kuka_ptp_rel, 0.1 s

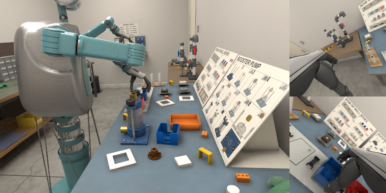R joints 85 4 -99 107 43 -105 122, 426 22 70, 0 0 -100, 94 -33 0, 85, tips 15 -3 124, 21 97 125, 4 97 125. L joints -27 83 61 120 74 -86 37, 420 470 282, 0 0 -100, -96 -26 0, 96, tips 15 12 123, 21 -106 124, 4 -106 125. Torso joints 277. Base. Camera 241 -1037 382, 19 93 -31, 97 -22 -7

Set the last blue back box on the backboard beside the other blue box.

R: PTP_REL {A1 1.50, A2 2.18, A3 1.29, A4 3.01, A5 0.84, A6 0.07, A7 -2.07}
R: GRIP(92.5)
